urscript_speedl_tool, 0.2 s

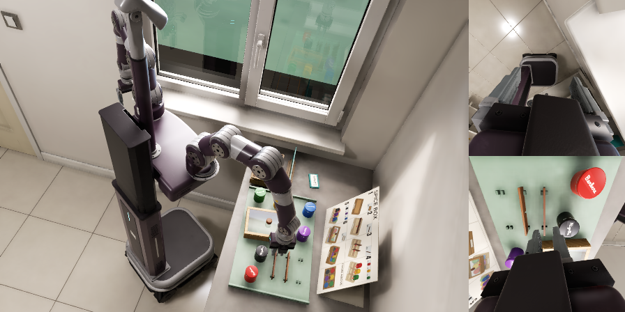R 302 1418 673, 0 100 1, -100 0 0, 24. L -387 1348 1417, 0 100 0, 87 0 49, 94. Base. Camera 1544, 7 77 63, 100 -9 0

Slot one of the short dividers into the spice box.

speedl(in_tool([0.121, -0.003, 0.072, -0.02, 0.01, 0.70]), a=5) # right
rq_move(190) # right
speedl(in_tool([0.000, 0.000, 0.000, 0.00, 0.00, 0.00]), a=5) # left
rq_move(0) # left
set_base([0.000, 0.000, 0.00])
